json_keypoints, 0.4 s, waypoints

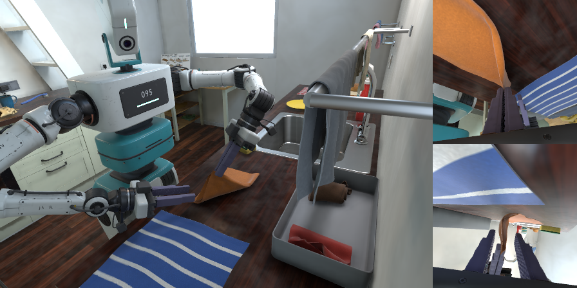R 374 -100 966, 49 83 -26, -86 51 0, 39. L 432 -7 1011, -35 -45 -82, 79 -61 0, 2. Base. Camera 823 -566 1444, -52 73 -44, 83 55 -6
{"right": {"points": [314.6, -199.5, 997.2, 399.1, -115.0, 965.9, 348.5, -84.9, 965.8]}, "left": {"points": [473.3, 48.0, 1109.0, 440.4, -13.4, 1010.6, 422.8, 0.1, 1010.5]}, "base": [0.0, 0.0, 0.000]}

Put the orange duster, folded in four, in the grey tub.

{"right": {"points": [346.1, -148.2, 980.9, 431.3, -64.0, 950.5, 380.8, -33.5, 950.5]}, "left": {"points": [473.5, 47.9, 1109.0, 440.0, -13.0, 1010.6, 423.4, -0.2, 1010.5]}, "base": [-0.1, -0.1, 0.000]}
